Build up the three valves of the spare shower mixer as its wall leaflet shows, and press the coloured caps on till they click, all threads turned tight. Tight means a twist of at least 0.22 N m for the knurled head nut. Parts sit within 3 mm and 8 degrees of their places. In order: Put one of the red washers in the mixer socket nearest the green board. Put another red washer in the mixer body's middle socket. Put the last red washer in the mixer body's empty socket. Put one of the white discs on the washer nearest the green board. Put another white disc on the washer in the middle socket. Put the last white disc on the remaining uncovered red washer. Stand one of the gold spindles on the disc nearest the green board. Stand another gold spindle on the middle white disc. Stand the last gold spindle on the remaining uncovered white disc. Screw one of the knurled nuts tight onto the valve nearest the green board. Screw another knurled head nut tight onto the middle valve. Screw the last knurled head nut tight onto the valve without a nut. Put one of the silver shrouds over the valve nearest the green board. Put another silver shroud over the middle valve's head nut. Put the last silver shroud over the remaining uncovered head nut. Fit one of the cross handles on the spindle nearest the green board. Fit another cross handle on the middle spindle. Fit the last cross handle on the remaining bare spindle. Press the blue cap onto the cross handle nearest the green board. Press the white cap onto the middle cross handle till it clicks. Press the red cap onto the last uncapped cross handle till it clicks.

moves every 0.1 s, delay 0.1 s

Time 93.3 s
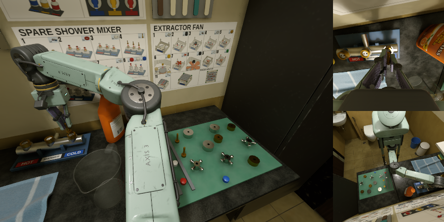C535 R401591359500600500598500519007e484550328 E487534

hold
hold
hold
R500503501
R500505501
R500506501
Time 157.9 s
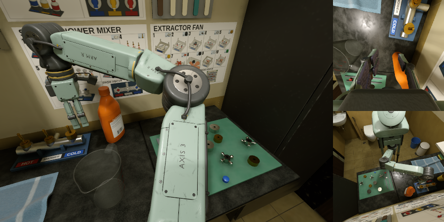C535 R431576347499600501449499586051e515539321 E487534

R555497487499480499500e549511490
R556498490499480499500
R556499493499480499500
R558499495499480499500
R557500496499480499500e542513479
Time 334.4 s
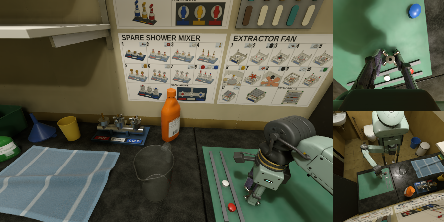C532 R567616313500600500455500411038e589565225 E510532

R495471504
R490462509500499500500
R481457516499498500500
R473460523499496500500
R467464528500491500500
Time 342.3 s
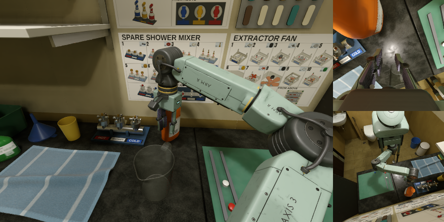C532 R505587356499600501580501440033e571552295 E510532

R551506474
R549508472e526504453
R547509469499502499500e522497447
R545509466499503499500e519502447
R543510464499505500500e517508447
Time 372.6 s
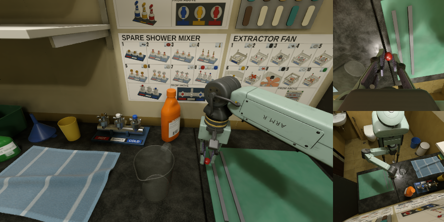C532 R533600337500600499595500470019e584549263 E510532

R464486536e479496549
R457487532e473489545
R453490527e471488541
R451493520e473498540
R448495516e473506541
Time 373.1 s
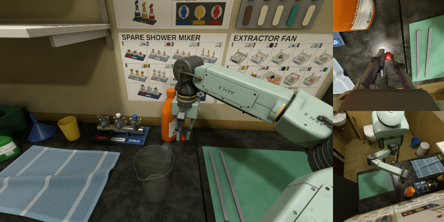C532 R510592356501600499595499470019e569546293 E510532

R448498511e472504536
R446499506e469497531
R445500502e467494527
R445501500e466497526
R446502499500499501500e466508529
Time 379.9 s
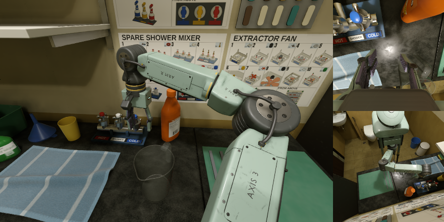C532 R477586359499600500596501472060e551545310 E510532

R519503498
R508503499
hold
hold
hold
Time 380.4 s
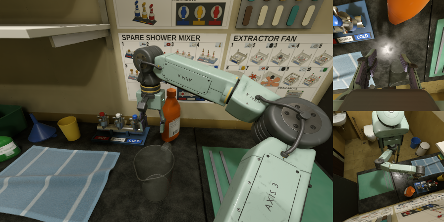C532 R486586358500600500596500472060e557546306 E510532

hold
hold
hold
hold
hold
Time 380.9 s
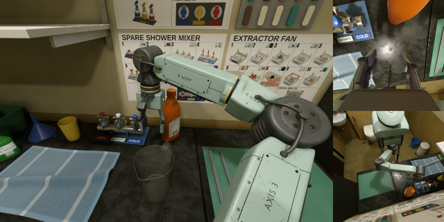C532 R486586358500600500596500472060e557546306 E510532

hold
hold
hold
hold
hold
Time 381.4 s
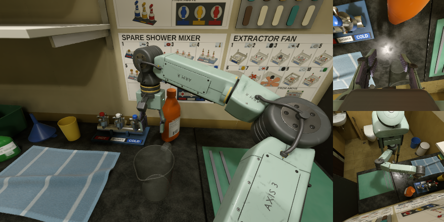C532 R486586358500600500596500472060e557546306 E510532

done
